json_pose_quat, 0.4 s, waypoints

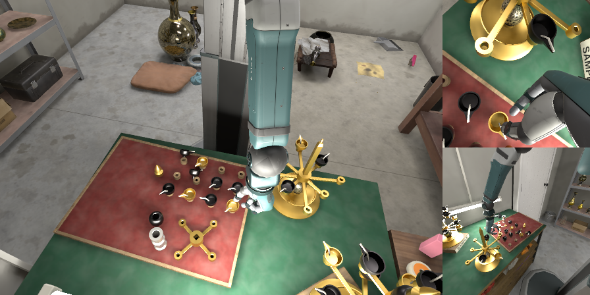R 513 217 79, -1 -60 -80, 1 80 -60, 5, tips 15 32 124, 15 62 126, 7 43 74. Base. Camera 844 251 700, -61 -19 -77, -33 94 3
{"arm": {"position": [0.513, 0.217, 0.079], "rotation": [0.003, -0.006, -0.948, 0.318], "gripper": 0.005, "thumb": [0.015, 0.032, 0.124], "index": [0.015, 0.062, 0.126], "middle": [0.007, 0.043, 0.074]}, "base": [0.000, 0.000, 0.000]}

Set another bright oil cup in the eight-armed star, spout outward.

{"arm": {"position": [0.512, 0.213, 0.036], "rotation": [0.001, -0.006, -0.949, 0.316], "thumb": [0.015, 0.032, 0.125], "index": [0.016, 0.062, 0.126]}}
